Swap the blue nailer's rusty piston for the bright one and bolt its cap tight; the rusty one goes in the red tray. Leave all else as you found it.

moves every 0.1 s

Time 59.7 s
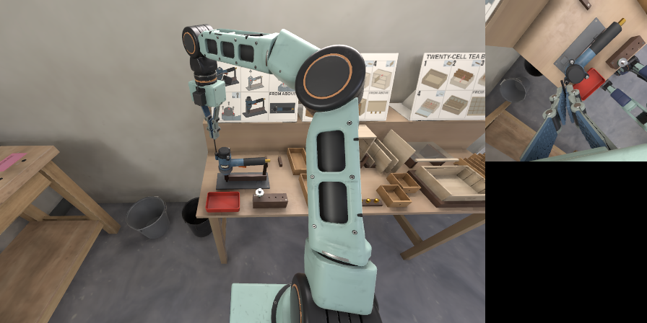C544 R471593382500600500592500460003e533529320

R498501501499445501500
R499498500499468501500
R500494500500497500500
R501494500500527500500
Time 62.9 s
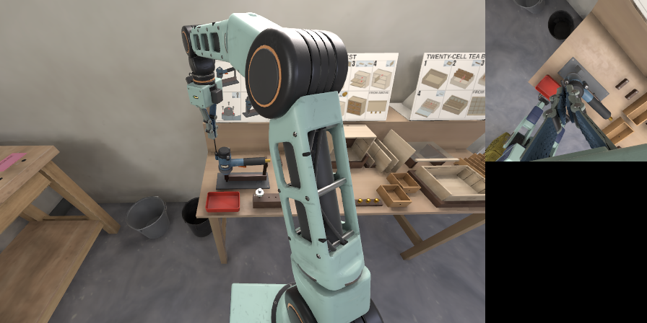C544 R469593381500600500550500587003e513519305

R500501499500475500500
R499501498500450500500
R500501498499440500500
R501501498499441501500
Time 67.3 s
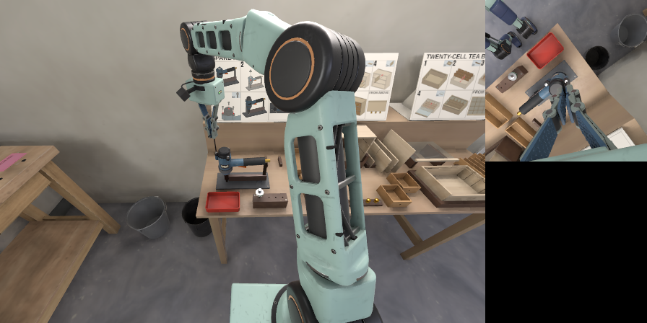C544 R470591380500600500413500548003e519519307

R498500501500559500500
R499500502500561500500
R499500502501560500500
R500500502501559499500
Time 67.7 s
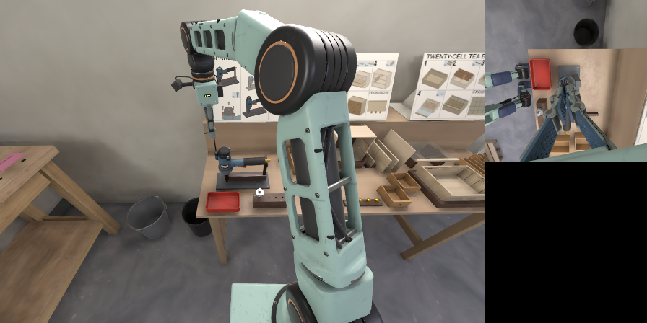C544 R469591381500600500484500599003e516519306

R501500502500555499500
R500502502500549500500
R500505501501529500500
R500505500501510500500
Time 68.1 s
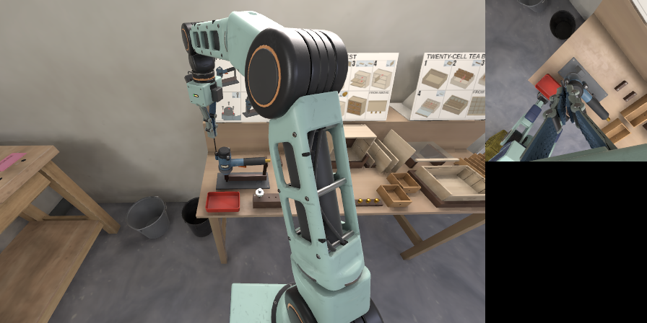C544 R469592381500600500548500588003e513519305

R500504500
hold
hold
R500501500499475500500
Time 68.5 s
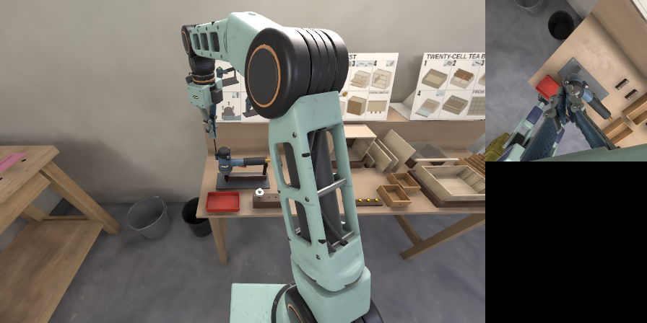C544 R469593381500600500549500587003e513519305

R499501499499450500500
R500501498500441500500e511500505
R501501498500440501500
R501501498499440501500
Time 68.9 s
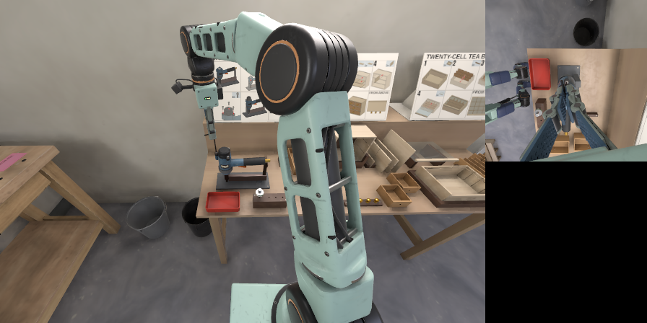C544 R469593380500600500461500592003e516519306

R501501499499440501500
R502501499500440500500
R502501499500440500500
R502501500500440500500
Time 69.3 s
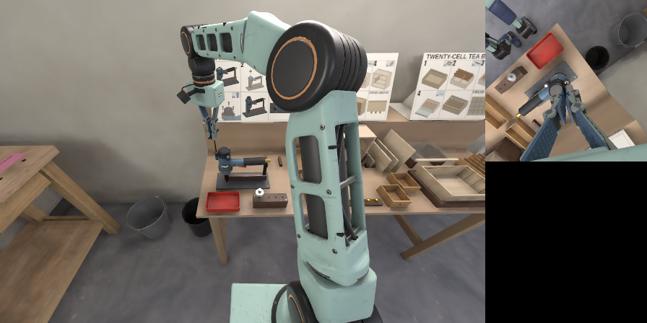C544 R470593379500600500404500528003e520519307

R502502501499440500500e512504508
R502502502499440501500
R502502502499440501500
R501502502500440501500
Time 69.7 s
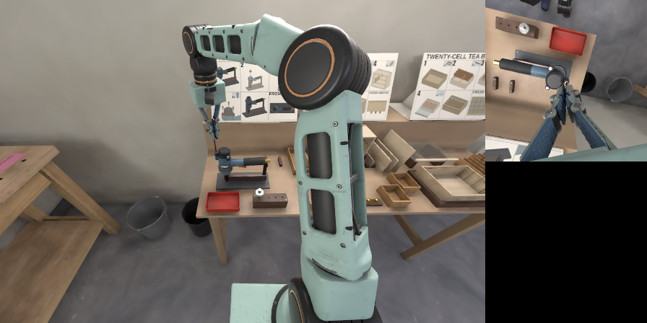C544 R471593380500600499412500452003e525521311

R501502502500440501500
R500502503500440501500
R500502503500441501500e511508511
R499502503500440501500
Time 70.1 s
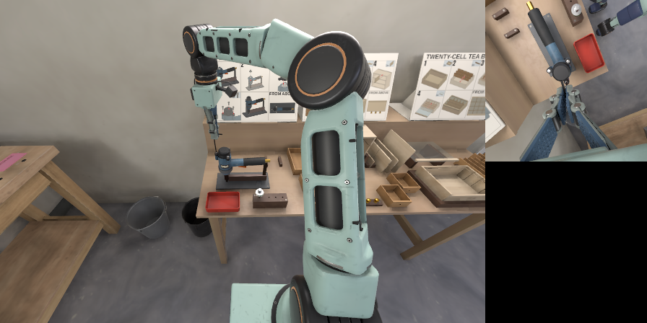C544 R471592381500600500494500400003e529523314

R499502503499440501500
R498502503499440501500
R498502502500441501500
R498502502500441501500e509510511
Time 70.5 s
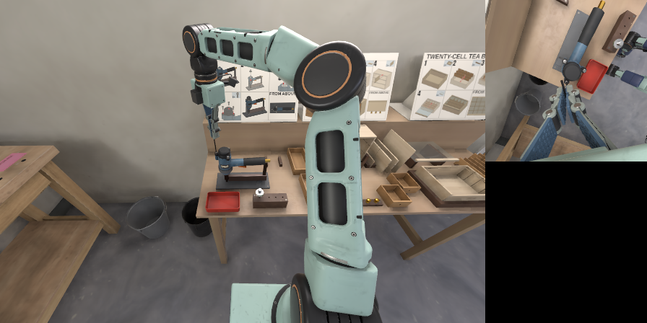C544 R471592382500600500574500432003e532527318

R498502501499440501500
R497502501499440500500
R498501501499445500500
R499498501499469500500
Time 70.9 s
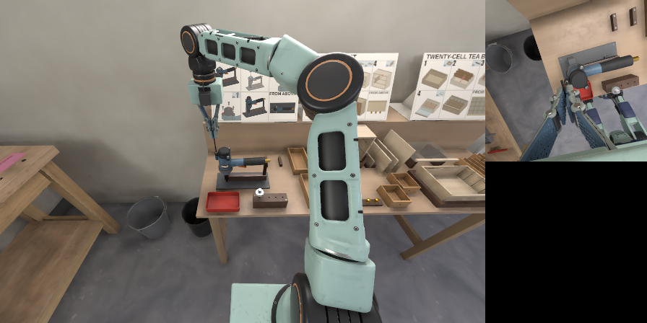C544 R470592382501600500600500507003e534531322

R500494500500497501500
R501494500501527500500e499495496
R502497499501549499500e496492493
R501500499500557500500
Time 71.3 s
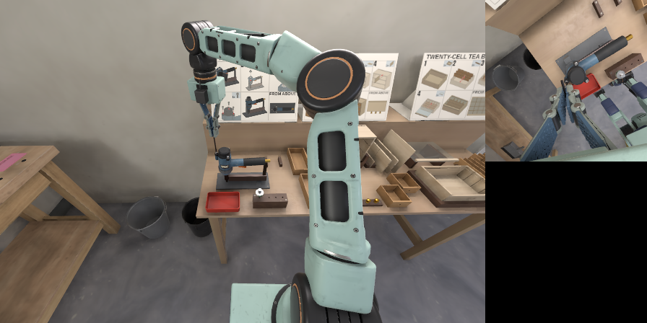C544 R471591382500600500592500461003e534530321

R501500498500559500500
R502499498501560500500
R501500498501560499500
R501500498500560499500e493493492
